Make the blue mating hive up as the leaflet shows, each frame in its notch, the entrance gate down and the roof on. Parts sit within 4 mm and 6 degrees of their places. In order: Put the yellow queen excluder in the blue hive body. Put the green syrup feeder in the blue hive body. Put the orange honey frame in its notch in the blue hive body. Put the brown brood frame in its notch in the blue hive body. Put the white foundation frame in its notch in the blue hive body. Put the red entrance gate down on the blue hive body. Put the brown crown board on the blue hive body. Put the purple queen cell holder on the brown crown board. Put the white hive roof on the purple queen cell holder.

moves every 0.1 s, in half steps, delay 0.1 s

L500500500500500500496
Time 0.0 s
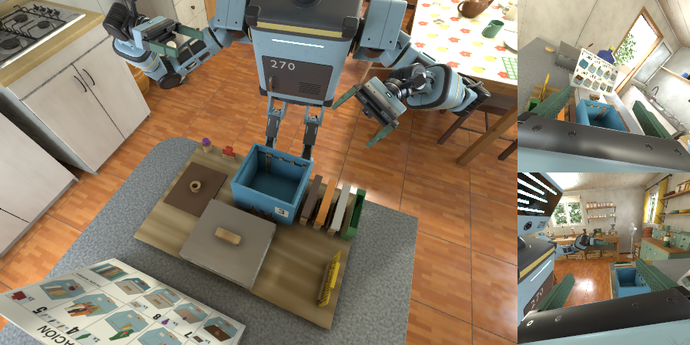C557 R453594409592507461462484409110e404656469 L552613355425507434436467569110e661642412

L498502490501500498500
L493508472502498496487
L489516446503496493500
L484524419506494487490
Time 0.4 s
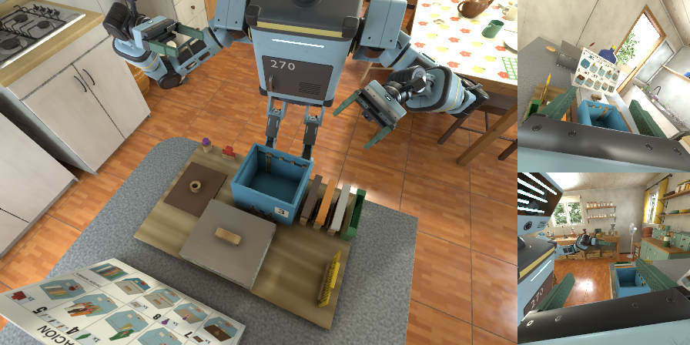C557 R453594410592507461462484409110e404656469 L552614353426509434435467569096e659642410

L480528404507492486500
L477530400508492484490
L477534400510492485500
L480534404508492484490
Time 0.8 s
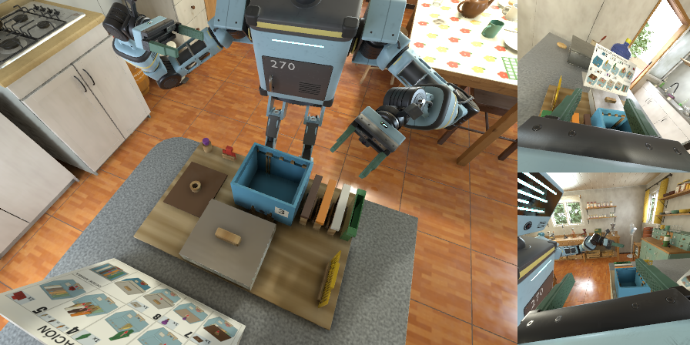C557 R453594409592507461462484409110e404656469 L547620333430520431429471564076e648644400

L480536404509492482500
L480538404510490480490
L482542404510490480500
L484544405510488478490
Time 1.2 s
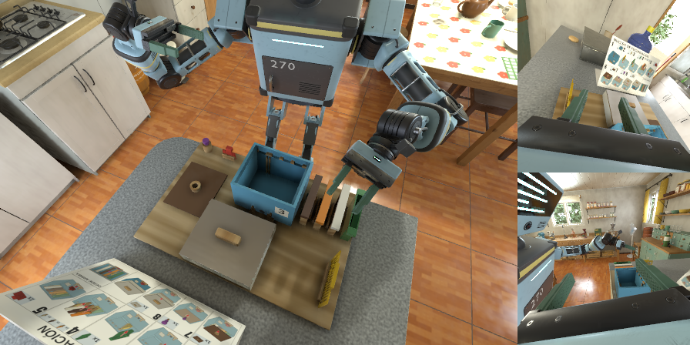C557 R453594409592507461462484409110e404656469 L542629309439535429421478557056e635642390

L486546406511488477500
L488550405512486475490
L495552415513486473500
L499552428514484471496
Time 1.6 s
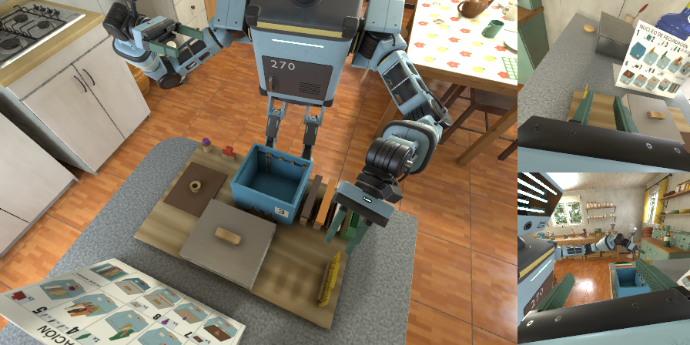C557 R453594409592507461462484409110e404656469 L539640289454552428413489548036e617637382

L505544453512486475500
L509530478509490482500
L509518491505494489500
hold
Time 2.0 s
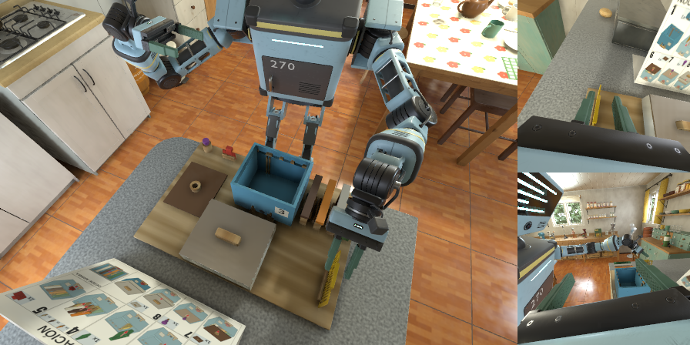C557 R453594409592507461462484409110e404656469 L540648280469564430408500540032e603631379

hold
hold
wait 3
L503516499
L505530498500498500500
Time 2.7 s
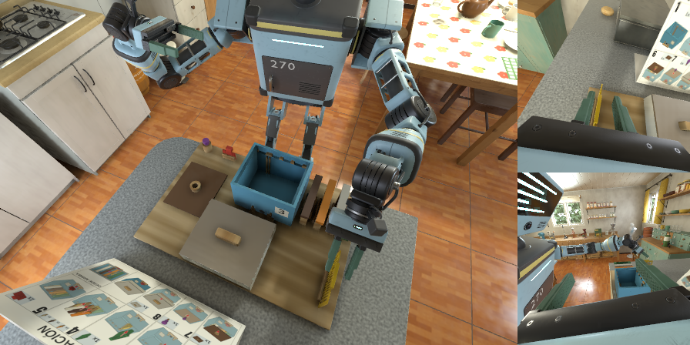C557 R453594409592507461462484409110e404656469 L540649280470564430408500540032e602631378

L505540498
L503538499
L503536499
L501524498
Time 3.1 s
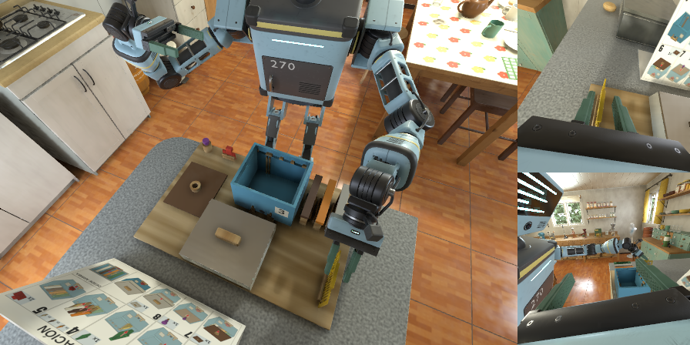C557 R453594409592507461462484409110e404656469 L541655280470564429408500539032e603635379

L500514500
hold
hold
L500498500499500502468
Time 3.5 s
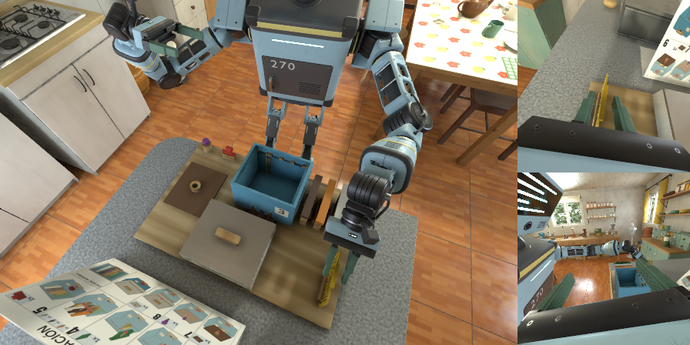C557 R453594409592507461462484409110e404656469 L541660280470564429408500539032e603637379

hold
hold
hold
hold
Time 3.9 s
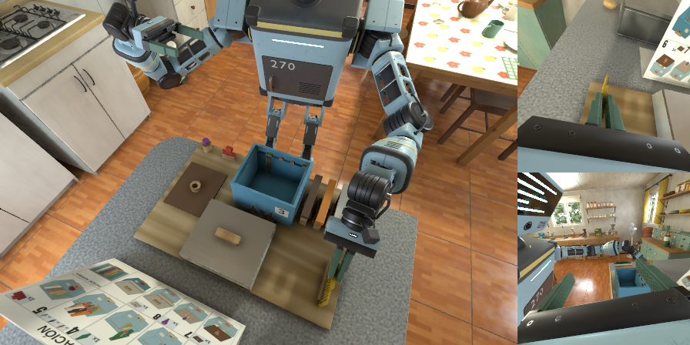C557 R453594409592507461462484409110e404656469 L541660280470564429408500539007e603637379

hold
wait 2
L500484500
L500464500
L500436500
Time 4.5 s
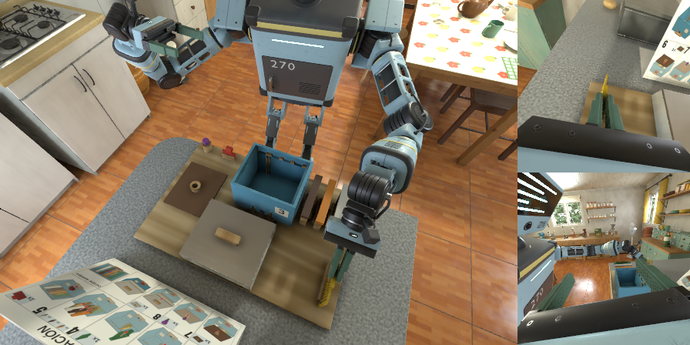C557 R453594409592507461462484409110e404656469 L541659280470564429408500539007e603636379

L498420504
L491408514
L482410527
L473416542503500499500
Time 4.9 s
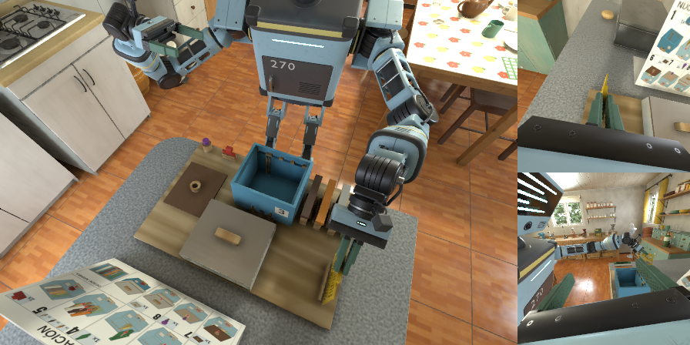C557 R453594409592507461462484409110e404656469 L541642281470564429408500539007e602628378

L467424555
L460434565
L457446570
L453458575503500499500
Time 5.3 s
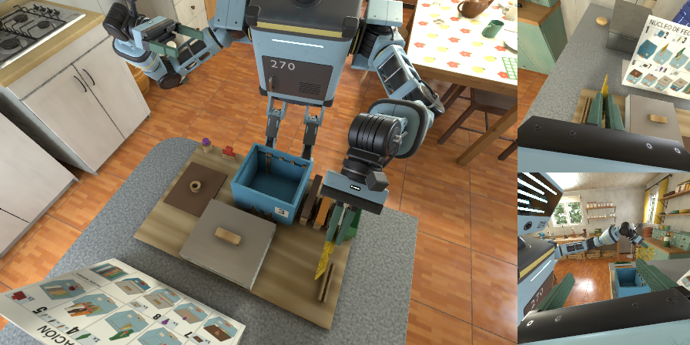C557 R453594409592507461462484409110e404656469 L533625292470565430408499539007e602622378

L450472580
L446486583503502499500
L445496585
L445500585
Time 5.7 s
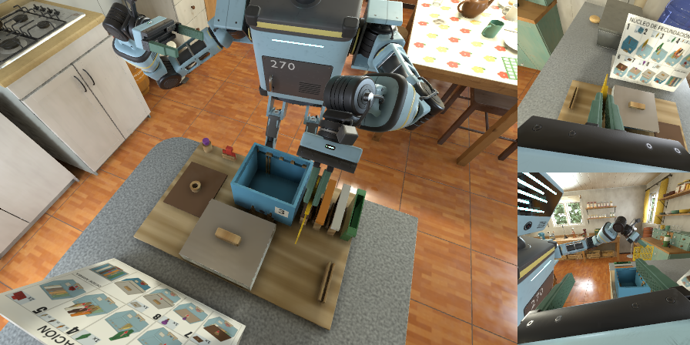C557 R453594409592507461462484409110e404656469 L523618309470565431408499539007e600619378

L447502586501500498500
L447502586
L445502586503500499500
L445504585
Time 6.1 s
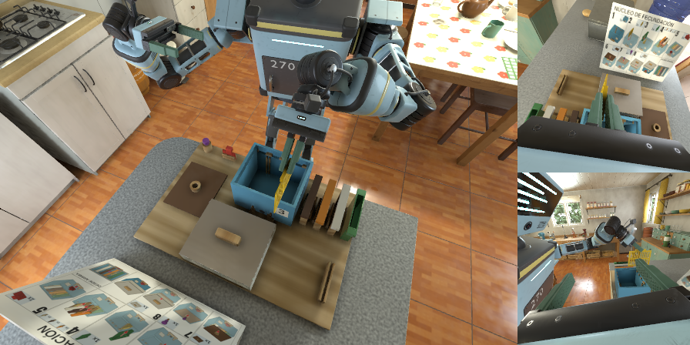C557 R453594409592507461462484409110e404656469 L511619328470566431408500539007e594619378

L449508582503502499500
L457524570
L465540554501500498500
L480546532
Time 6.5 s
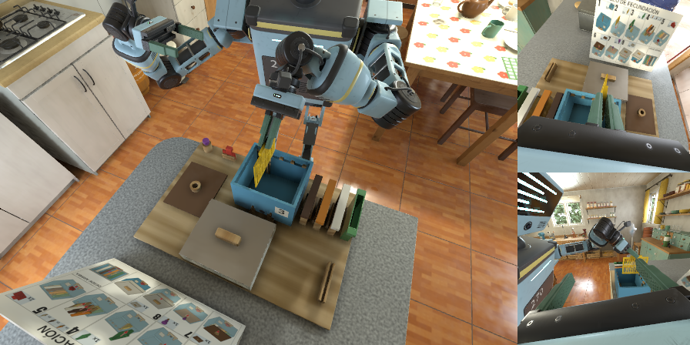C557 R453594409592507461462484409110e404656469 L500621346470567432408500540007e585619379

L493538510
L500524500
hold
hold
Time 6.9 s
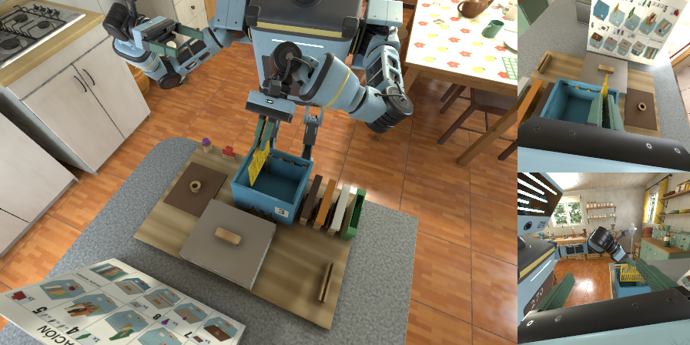C557 R453594409592507461462484409110e404656469 L497629350471567432408500539007e583623379

hold
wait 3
L500502500
L497504501
L497506501
